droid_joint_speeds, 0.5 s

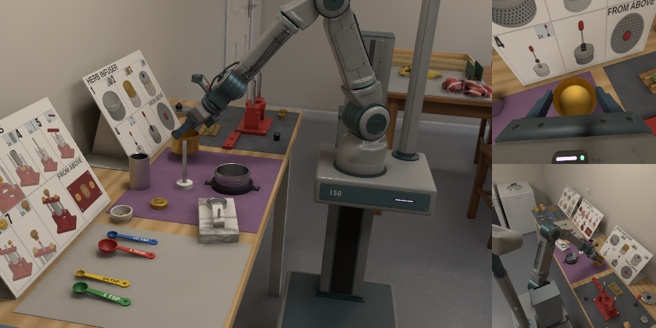R joints 62 19 -11 122 -84 19 -69, 152 -534 90, -17 -66 -73, -97 25 0, 84. Torso joints 465. Base. Camera 1668 -102 651, -91 -14 -39, -17 98 4

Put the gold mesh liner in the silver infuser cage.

[-0.30, -0.41, 0.21, 0.35, 0.04, 0.09, -0.09, 0.33, 0.000, 0.000, 0.000, 0.000]
